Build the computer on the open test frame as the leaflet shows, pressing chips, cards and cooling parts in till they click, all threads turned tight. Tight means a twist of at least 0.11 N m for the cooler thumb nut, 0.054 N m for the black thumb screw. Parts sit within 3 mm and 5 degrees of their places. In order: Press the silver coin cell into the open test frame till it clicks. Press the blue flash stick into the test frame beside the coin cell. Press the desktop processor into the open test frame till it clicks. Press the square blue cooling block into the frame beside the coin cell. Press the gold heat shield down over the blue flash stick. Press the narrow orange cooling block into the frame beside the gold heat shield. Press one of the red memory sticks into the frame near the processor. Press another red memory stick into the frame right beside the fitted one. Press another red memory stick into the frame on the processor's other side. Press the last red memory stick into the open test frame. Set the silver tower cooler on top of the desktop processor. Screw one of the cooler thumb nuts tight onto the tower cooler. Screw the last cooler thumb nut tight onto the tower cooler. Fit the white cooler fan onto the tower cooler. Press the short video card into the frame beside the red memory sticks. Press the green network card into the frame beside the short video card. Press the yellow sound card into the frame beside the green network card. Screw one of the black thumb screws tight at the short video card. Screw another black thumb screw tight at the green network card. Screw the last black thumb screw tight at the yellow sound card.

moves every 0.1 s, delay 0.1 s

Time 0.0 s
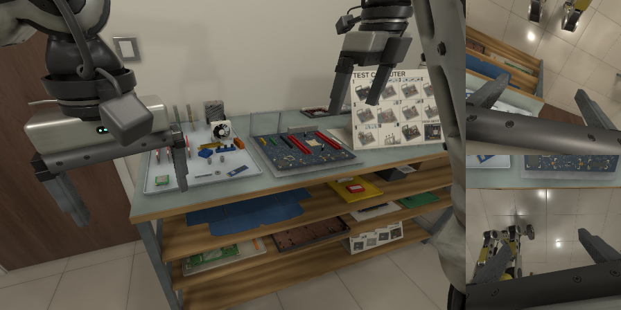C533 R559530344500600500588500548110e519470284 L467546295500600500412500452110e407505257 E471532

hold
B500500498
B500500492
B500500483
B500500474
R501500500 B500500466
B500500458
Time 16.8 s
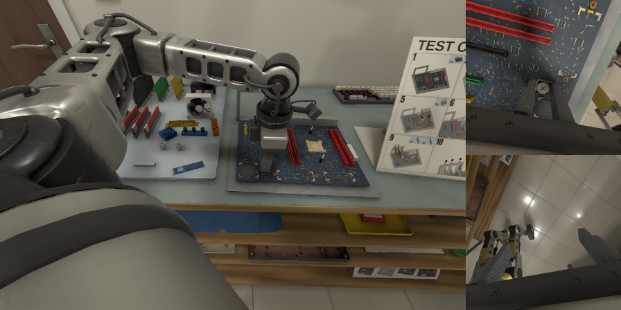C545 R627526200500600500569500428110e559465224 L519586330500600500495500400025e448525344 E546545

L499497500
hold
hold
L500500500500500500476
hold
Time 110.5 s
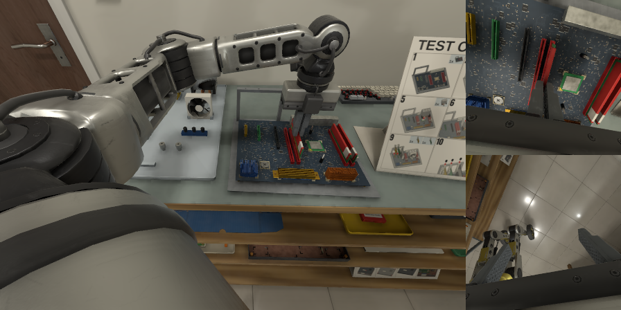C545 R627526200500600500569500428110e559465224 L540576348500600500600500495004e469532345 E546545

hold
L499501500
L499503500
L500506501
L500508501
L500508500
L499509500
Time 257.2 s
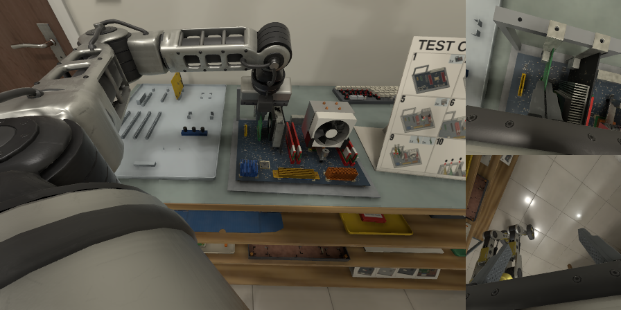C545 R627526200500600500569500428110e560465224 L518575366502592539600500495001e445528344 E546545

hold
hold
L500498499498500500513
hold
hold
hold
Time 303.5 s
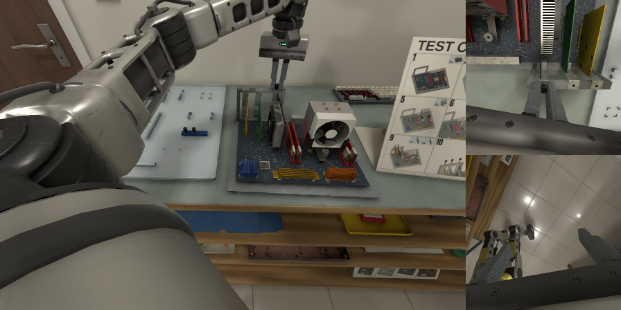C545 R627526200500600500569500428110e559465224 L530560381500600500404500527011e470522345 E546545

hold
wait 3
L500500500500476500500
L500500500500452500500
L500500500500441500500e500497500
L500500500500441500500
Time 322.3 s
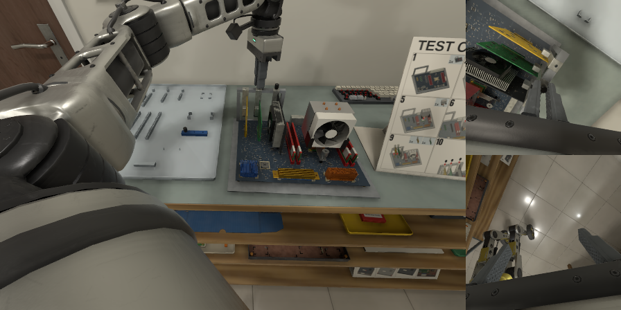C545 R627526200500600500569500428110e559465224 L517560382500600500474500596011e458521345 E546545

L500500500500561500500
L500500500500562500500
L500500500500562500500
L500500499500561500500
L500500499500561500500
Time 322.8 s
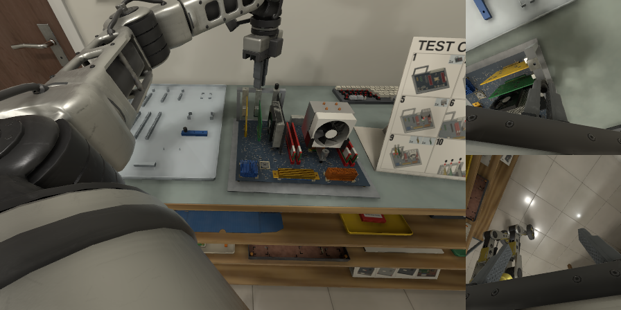C545 R627526200500600500569500428110e559465224 L517560382500600500569500573011e458521345 E546545

L500500500500562500500
L500500500500562500500
L500500500500562500500
L500500499500562500500e500497500
L500500499500561500500
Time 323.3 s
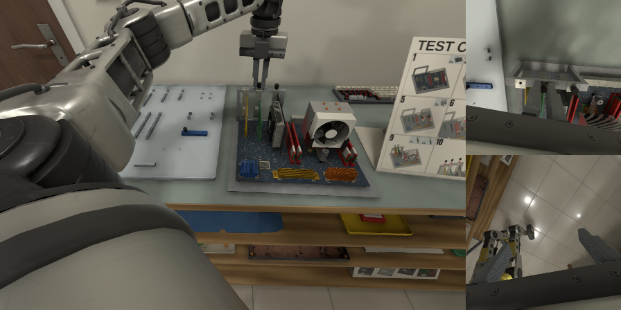C545 R627526200500600500569500428110e559465224 L517560382500600500595500470011e458522345 E546545

L500500499500561500500
L500500500500562500500
L500500500500562500500
L500500500500561500500
L500500499500561500500
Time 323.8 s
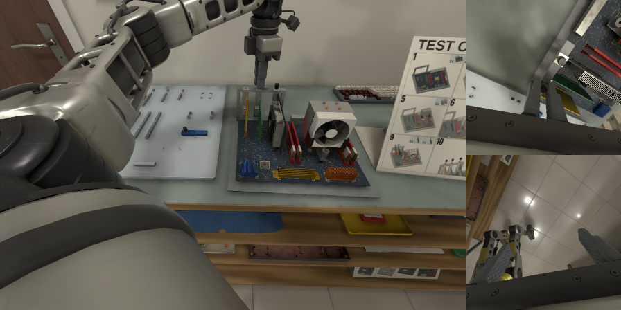C545 R627525200500600500569500428110e559465224 L517559382500600500514500401011e458521345 E546545

L500500499500562500500
L500500499500562500500
L500500500500562500500e500497500
L500500500500562500500
L500500500500561500500
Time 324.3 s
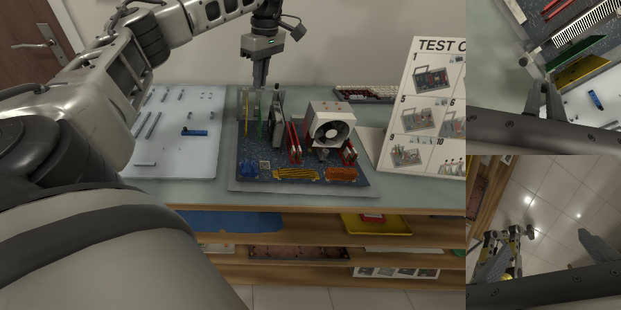C546 R627526200500600500569500428110e559465224 L517560382500600500417500445011e458521345 E546545

L500500499500561500500
L500500499500562500500
L500500499500562500500
L500500500500557500507
L500500500500537500500
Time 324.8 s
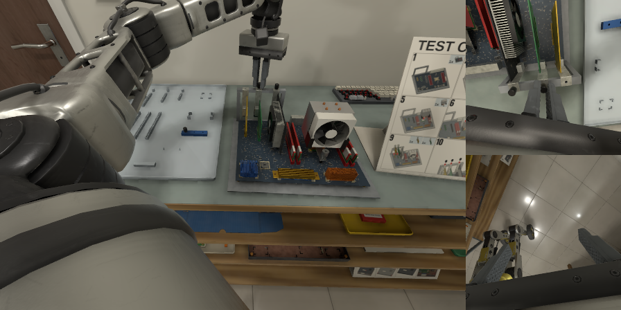C545 R627526200500600500569500428110e560465224 L517560382500600500414500551011e458522345 E546545

hold
hold
hold
hold
L500500500500475500500
L500500500500450500500
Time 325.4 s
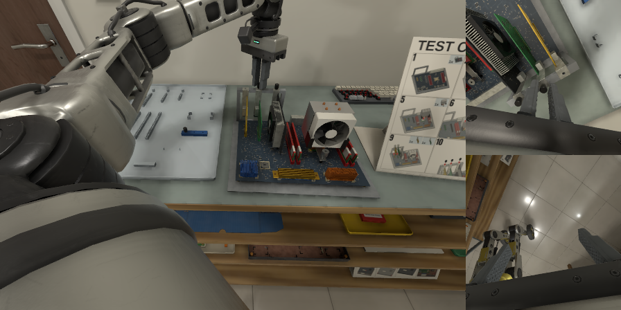C545 R627526200500600500569500428110e559465224 L517560382500600500435500576018e458522345 E546545

L500500500500440500500e500497500
L500500500500439500500
L500500500500438500500
L500500500500438500500
L500500500500439500500
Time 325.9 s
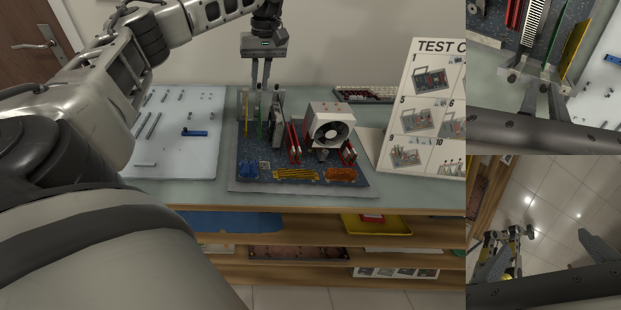C545 R627526200500600500569500428110e560465224 L517560382500600500401500484018e458521345 E546545

L500500500500439500500
L500500500500438500500
L500500500500438500500
L500500500500439500500e498497499
L500500500500439500500
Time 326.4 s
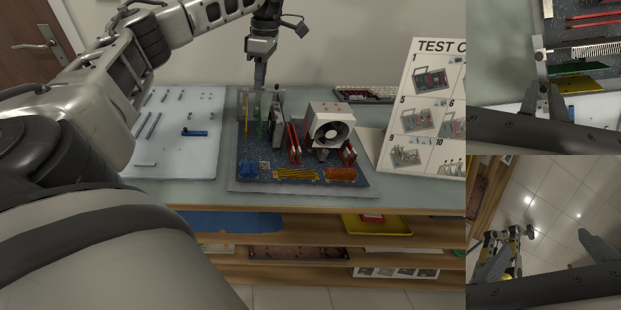C545 R627526200500600500569500428110e560465224 L517560382500600500472500404018e458522345 E546545

L500500500500438500500
L500500499500438500500
L500500500500438500500
L500500500500439500500
L500500500500439500500
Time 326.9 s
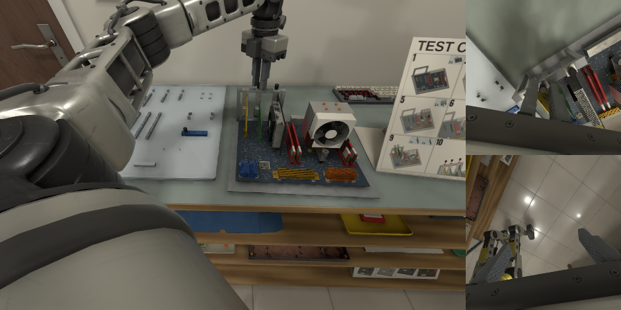C545 R627526200500600500569500428110e560465224 L517560382500600500574500433018e458521345 E546545

L500500500500438500500
L500500500500438500500
L500500500500439500500
L500500500500439501500e499497499
L500500500500438501500
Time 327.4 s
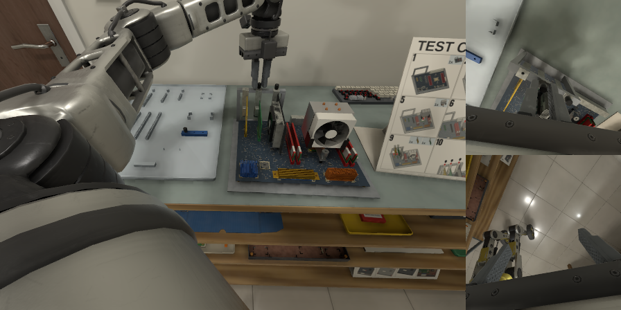C545 R627526200500600500569500428110e560465224 L518560382501600500593500538018e458522345 E546545

L500500500500438500500
L500500500500439500500
L500500500500439500500
L500500500500442500491
L500500500500463500500
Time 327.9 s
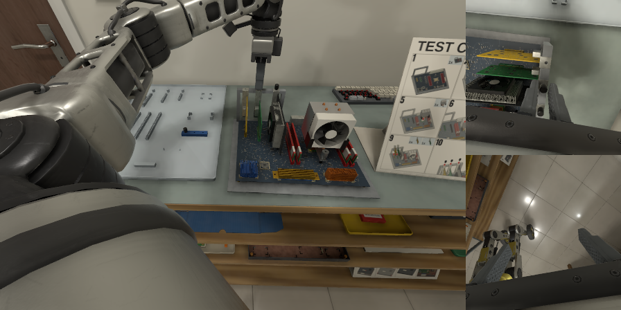C545 R627526200500600500569500428110e560465224 L518560382500600500506500600018e458522345 E546545

L500500499500486500500
hold
L500500500500500500497
hold
hold
L500500499500526500500
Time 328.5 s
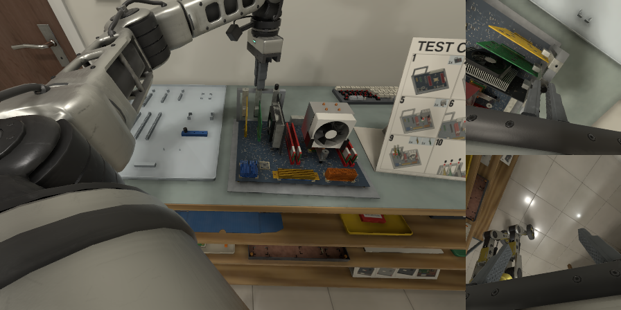C545 R627526200500600500569500428110e560465224 L517560382500600500473500596011e458522345 E546545

L500500499500551500500
L500500499500561500500
L500500500500561500500
L500500500500562500500e500497500
L500500500500562500500
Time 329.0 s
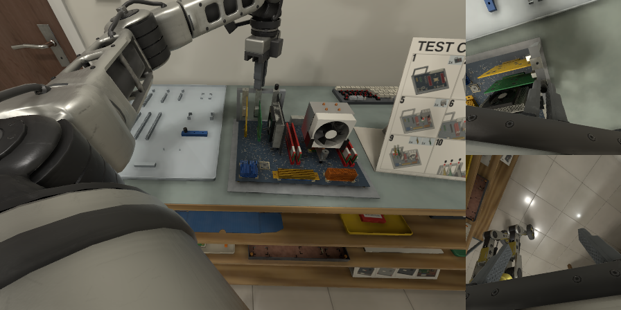C545 R627526200500600500569500428110e560465224 L517560382500600500560500580011e458522345 E546545

L500500500500562500500
L500500500500562500500
L500500500500561500500
L500500500500561500500
L500500500500562500500
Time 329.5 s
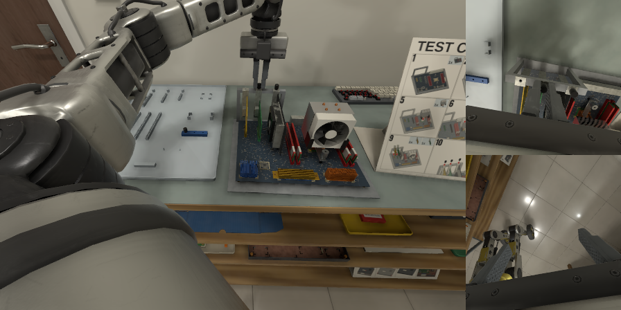C545 R627526200500600500569500428110e560465224 L517560382500600500598500481011e458522345 E546545

L500500500500562500500
L500500500500562500500
L500500500500561500500
L500500500500561500500
L500500500500562500500e498497499
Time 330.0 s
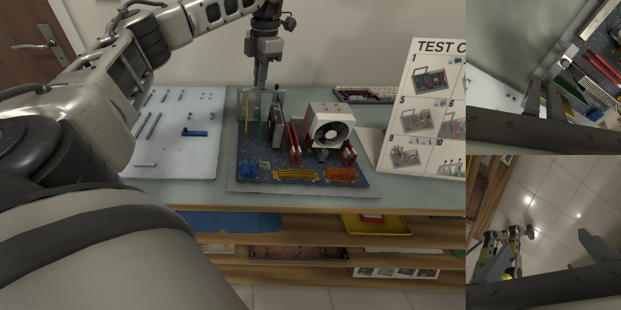C545 R627526200500600500569500428110e560465224 L517560382500600500525500403011e458522345 E546545

L500500500500562500500
L500500499500561500500
L500500499500561500500
L500500499500562500500
L500500499500562500500
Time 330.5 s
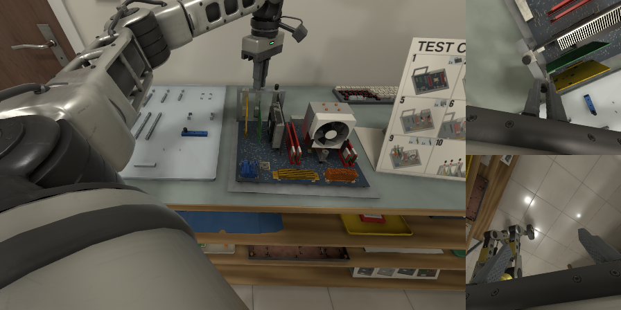C546 R627526200500600500569500428110e560465224 L517560382500600500424500435011e458522345 E546545

L500500499500562500500
L500500499499562500500
L500500499499562500500
L500500499500561500500
L500500499500557500506
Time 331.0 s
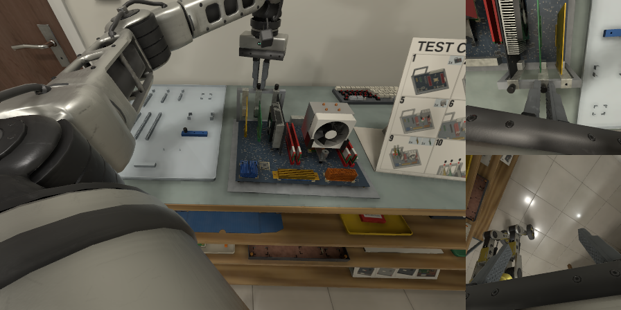C545 R627526200500600500569500428110e560465224 L517560382500600500409500541011e458522345 E546545

L500500499500537500500
L500500500
L500500501500502500500
hold
L500500500
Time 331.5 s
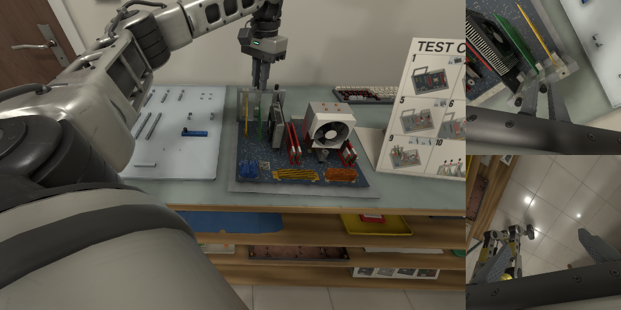C545 R627526200500600500569500428110e560465224 L517560382500600500435500576017e458522345 E546545

hold
L500500500500496500500
L500500500500475500500e501496500
L500500500500452500500
L500500500500441500500
L500500499500439500500
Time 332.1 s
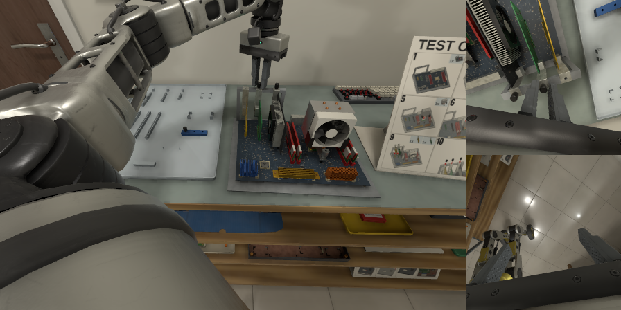C545 R627525200500600500569500428110e559465224 L517559382500600500413500549017e458521345 E546545

L500500500500439500500
L500500500500439500500
L500500500500438500500
L500500500500438500500
L500500500500438500500
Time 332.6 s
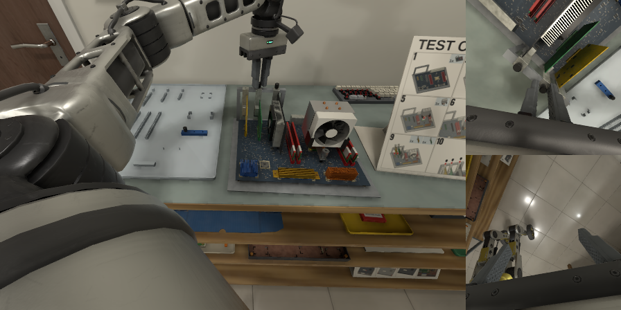C545 R627525200500600500569500428110e559465224 L517560382500600500418500443017e458521345 E546545

L500500500500439500500e498496499
L500500500500439500500
L500500500500438500500
L500500500500438500500
L500500500501439500500
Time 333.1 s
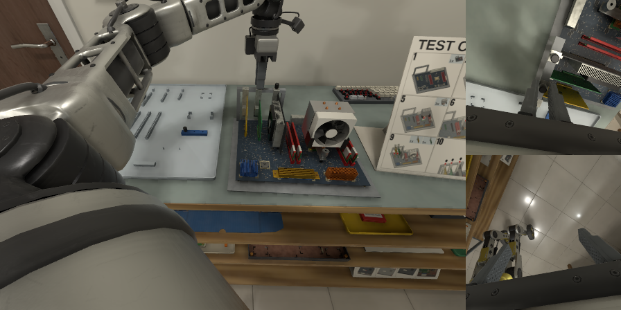C545 R627525200500600500569500428110e559465224 L517560382500600499516499401017e458520345 E546545

L499500500501439500500
L500500500500438500500
L500500500500438500500
L500500500500439500500
L500500500500439500500
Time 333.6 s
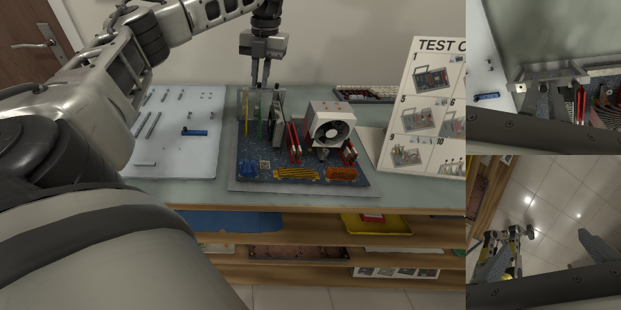C545 R627525200500600500569500428110e559465224 L517560382500600500592500461017e458521345 E546545

L500500500500438500500
L500500500500438500500
L500500500500438500500e500497500
L500500500500439500500
L500500500500439500500
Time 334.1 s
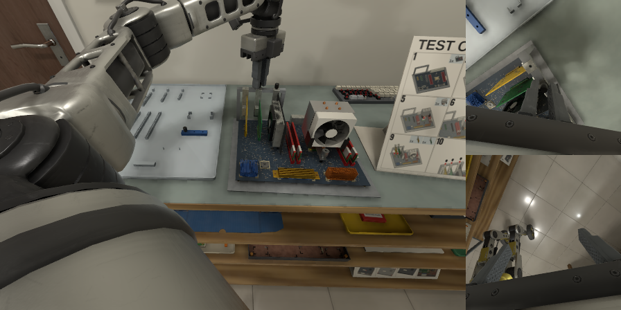C545 R627525200500600500569500428110e559465224 L517560382500600500567500574017e458521345 E546545

L500500500500438500500
L500500500500442500491
L500500500500463500500
hold
hold
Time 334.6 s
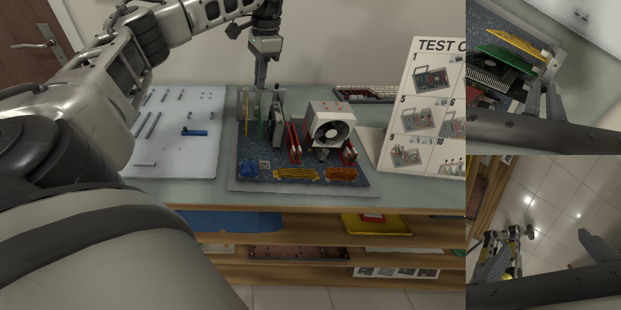C545 R627526200500600500569500428110e559465224 L517560382500600500475500597011e458521345 E546545

hold
hold
L500500500500525500500
L500500500500550500500
L500500500500561500500
L500500500500561500500
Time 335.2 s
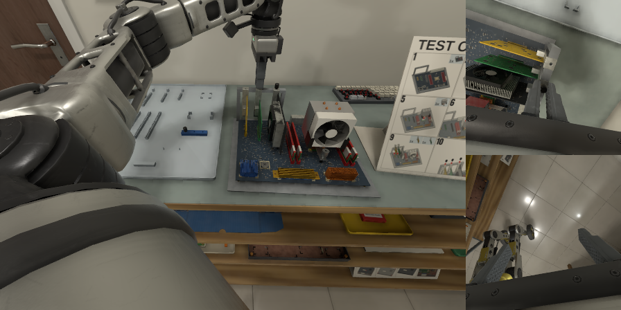C545 R627526200500600500569500428110e559465224 L517560382500600500508500600011e458521345 E546545

L500500499500561500500
L500500499500562500500e499497500
L500500499500562500500
L500500499500562500500
L500500499500561500500
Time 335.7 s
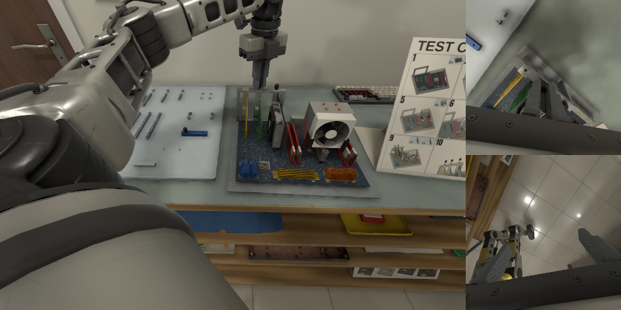C545 R627526200500600500569500428110e560465224 L517560382500600500593500536011e457521345 E546545

L500500499500561500500
L500500499500562500500
L500500499500562501500
L500500499500562501500
L500500499500562500500
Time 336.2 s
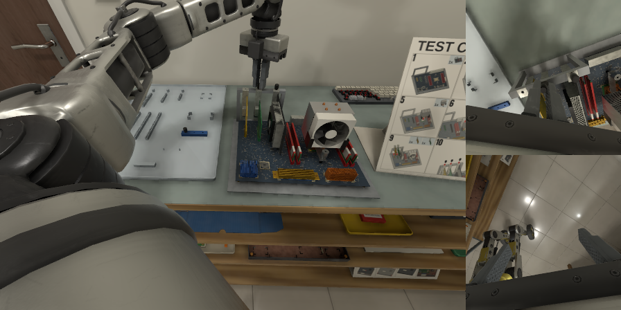C545 R627526200500600500569500428110e560465224 L517560382500600500573500431011e458522345 E546545

L500500499499561500500
L500500499499561500500
L500500499500562500500e500497500
L500500499500562500500
L500500500500562500500
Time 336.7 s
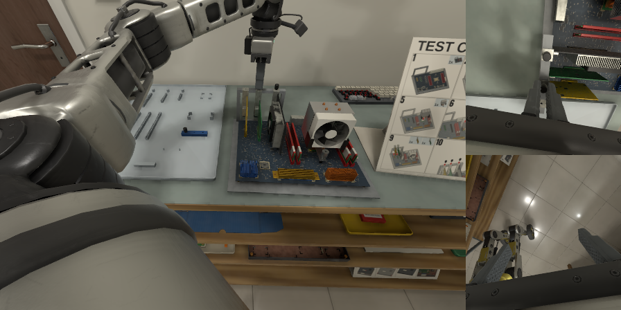C545 R627526200500600500569500428110e560465224 L517560382500600500470500405011e458522345 E546545

L500500500499562500500
L500500500500561500500
L500500500500561500500
L500500500500562500500
L500500500500562500500
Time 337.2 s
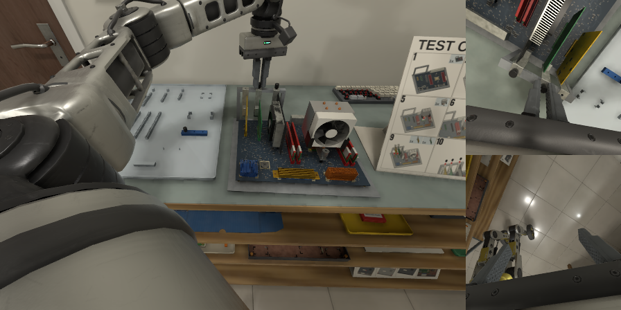C545 R627525200500600500569500428110e559465224 L517560382500600500401500486011e458521345 E546545

L500500500500561500500
L500500500500557500506e500497500
L500500500500537500500
hold
hold
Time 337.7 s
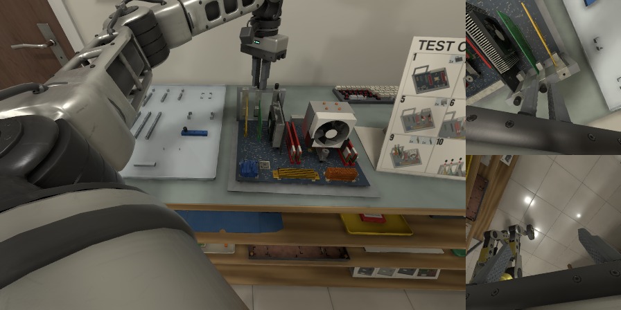C545 R627526200500600500569500428110e559465224 L517560382500600500433500575017e458521345 E546545

L500501500500500501500
hold
L500500500500500500500
hold
hold
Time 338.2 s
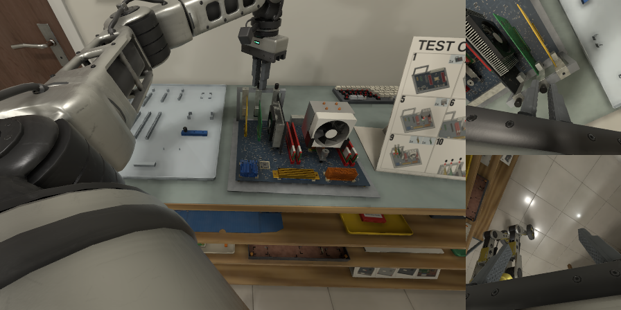C545 R627526200500600500569500428110e559465224 L517560382500600500435500576017e458521345 E546545

L500500500500475500500
L500500500500450500500
L500500500500439500500
L500500500500439500500
L500500500500439500500
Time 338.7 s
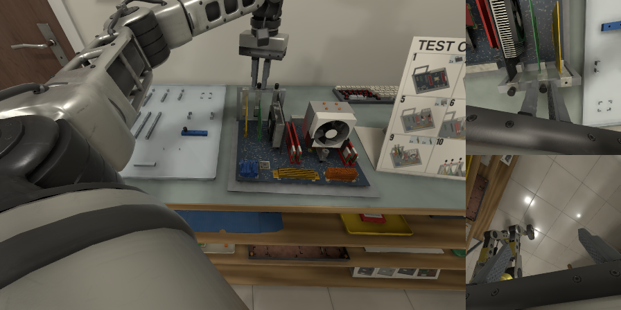C545 R627526200500600500569500428110e559465224 L517560382500600500404500528017e458521345 E546545

L500500500500438500500
L500500500500438500500
L500500500500439500500e500497500
L500500500500439500500
L500500500500438500500
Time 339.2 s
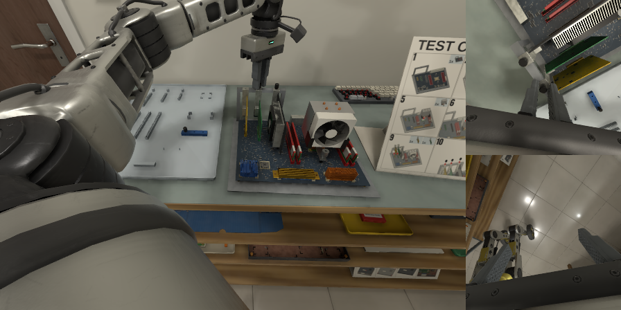C545 R627526200500600500569500428110e559465224 L517560382500600500433500426017e458521345 E546545

L500500500500438500500
L500500500500438500500
L500500499500439500500
L500500500500439500500
L500500500500438500500
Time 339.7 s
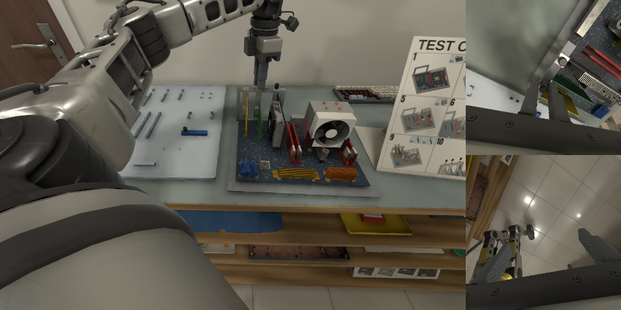C545 R627525200500600500569500428110e559465224 L517560382500600500538500407017e458521345 E546545

L500500500500438500500
L500500500500439501500e499497499
L500500500500439501500
L500500500500438500500
L500500500500438500500
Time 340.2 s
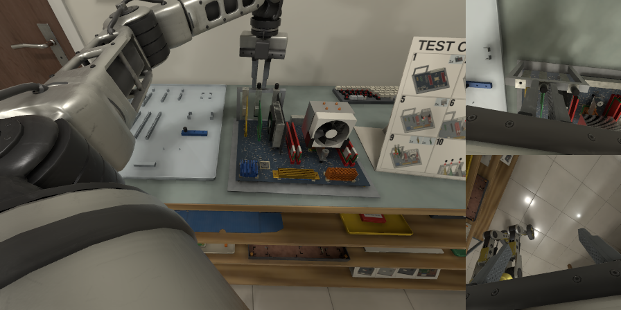C545 R627526200500600500569500428110e559465224 L517560382500600500600500493017e458521345 E546545

L500500500500439500500
L500500500500439500500
L500500500500438500500
L500500500500438500500
L500500500500439500500
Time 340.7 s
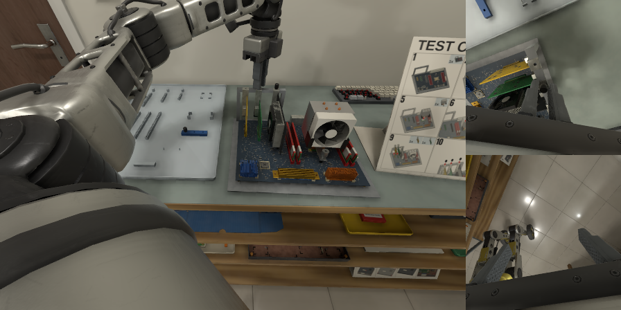C545 R627526200500600500569500428110e559465224 L517560382500600500549500587017e457522345 E546545

L500500500500443500483e500497500
L500500500500463500500
hold
L500500500500498500500
hold
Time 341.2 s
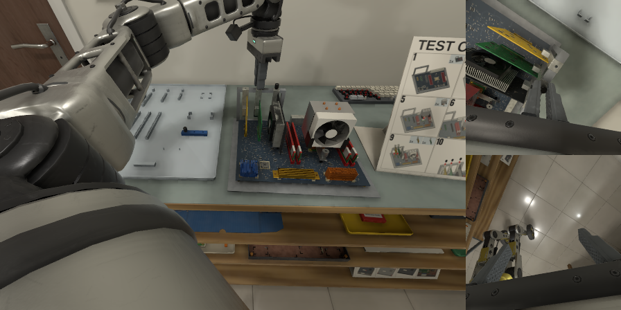C545 R627526200500600500569500428110e559465224 L517560382500600500474500597010e457521345 E546545

hold
L500500500500524500500
L500500500500549500500
L500500500500559500500
L500500499500559500500
L500500499500560500500
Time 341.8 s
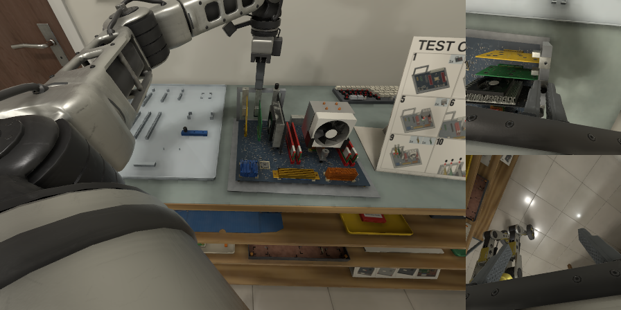C545 R627526200500600500569500428110e559465224 L517560382500600500529500596010e457521345 E546545

L500500499500560500500
L500500499500560500500
L500500499500560500500
L500500499500561500500e500497500
L500500499500561500500
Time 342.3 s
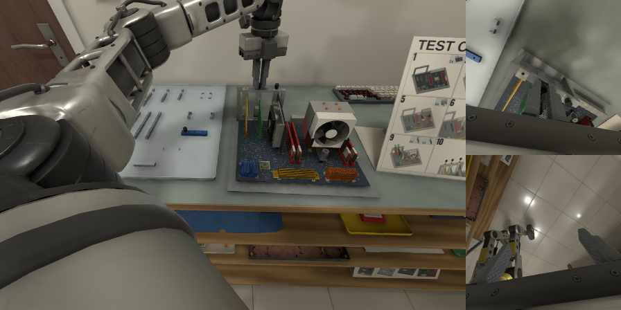C545 R627526200500600500569500428110e559465224 L517560382500600500598500519010e457522345 E546545

L500500499500560500500
L500500499500560500500
L500500499500560500500
L500500499500560500500
L500500499500560500500
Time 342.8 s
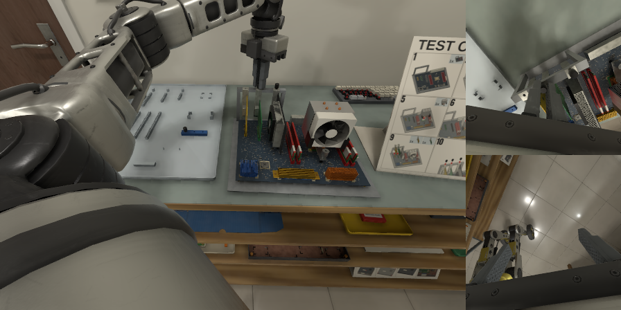C545 R627526200500600500569500428110e559465224 L517560382500600500561500421010e458521345 E546545

L500500499500560500500
L500500499500560500500
L500499500500561500500
L500499499500561500500e500495500
L500499499500561500500
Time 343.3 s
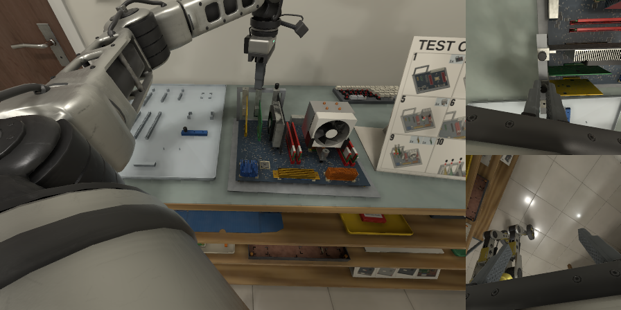C545 R627526200500600500569500428110e559465224 L517560382500600500458500409011e458522345 E546545

L500500499500560500500
L500500500500561500500
L499500500500561501500
L500500500500557501500
L500500500500536500500
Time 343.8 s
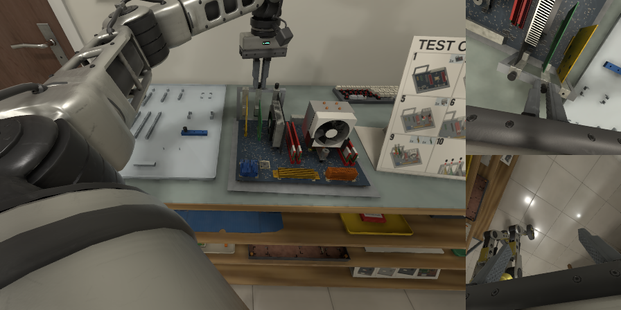C545 R627525200500600500569500428110e559465224 L517560382500600500400500496011e457521345 E546545

L500500500500514500500
hold
hold
L500500500500501500510
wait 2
L500500500500500500500
hold
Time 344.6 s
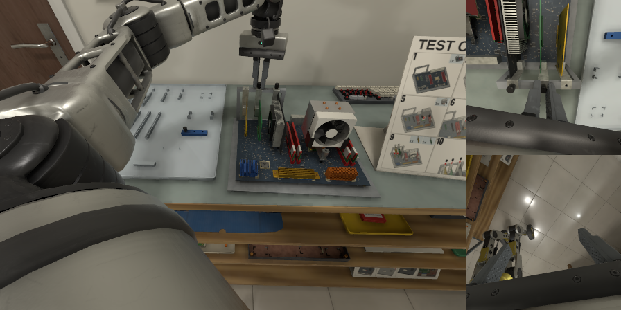C545 R627525200500600500569500428110e559465224 L517560382500600500404500527010e458521345 E546545

hold
hold
hold
L500495500
L499490500500499500500
L494486498500494500500
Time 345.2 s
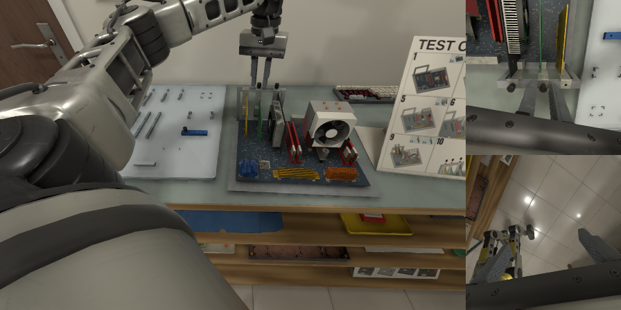C545 R627525200500600500569500428110e559465224 L517559382500600500404500527020e458521345 E546545

L488485496500487500500
L477490493500477500500
L469498490500468500504
L463505489500462500500
L461509488500459500500
